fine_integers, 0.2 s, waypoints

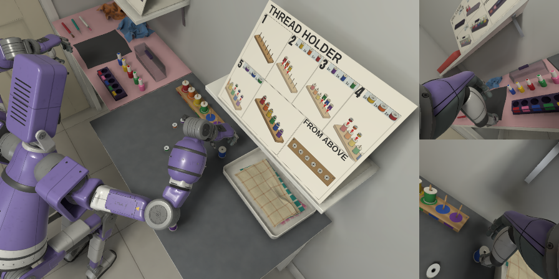R 576 -486 78, 4 -1 -100, 91 -41 4, 44, tips 15 17 125, 21 76 126, 4 76 125, -13 77 122. L 519 245 202, 34 3 -94, -94 -8 -34, 40, tips 15 -19 124, 21 -74 126, 4 -74 125, -13 -74 122. Base. Camera -9 -814 1081, 47 31 -83, 55 -84 0
57624,-48554,7828,26102,16955,376,4400,1483,1728,12454,2144,7628,12558,368,7628,12508,-1280,7674,12204,51922,24515,20179,-21139,19307,-3426,3999,1470,-1915,12420,2116,-7407,12552,419,-7421,12509,-1260,-7445,12204,0,0,0

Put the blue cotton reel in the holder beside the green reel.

57309,-49356,7128,26113,16943,359,4431,1487,1705,12454,2137,7551,12555,374,7546,12501,-1278,7690,12206,51931,24514,20176,-21138,19305,-3419,3978,1482,-1961,12421,2111,-7339,12548,424,-7354,12503,-1257,-7411,12200,-6,-15,0
